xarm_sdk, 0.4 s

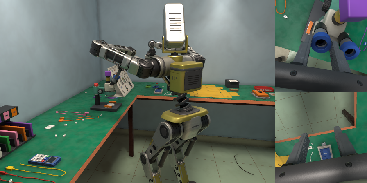R 461 -133 272, 0 0 -100, 69 73 0, 48. L 411 219 261, 37 37 -85, 80 -59 9, 35. Base. Camera -917 867 540, 82 -51 -26, -53 -85 -1
right.set_servo_cartesian([461.1, -133.2, 272.1, 179.8, 0.2, 136.6])
right.set_gripper_position(373)
left.set_servo_cartesian([410.6, 218.9, 261.4, 174.1, -31.0, 56.7])
left.set_gripper_position(267)
base.move(0.0, 0.0, 0.0)

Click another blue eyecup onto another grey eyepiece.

right.set_servo_cartesian([461.2, -133.0, 271.9, 179.8, 0.1, 136.6])
left.set_servo_cartesian([411.0, 220.4, 259.8, 174.1, -31.0, 56.7])
left.set_gripper_position(1)
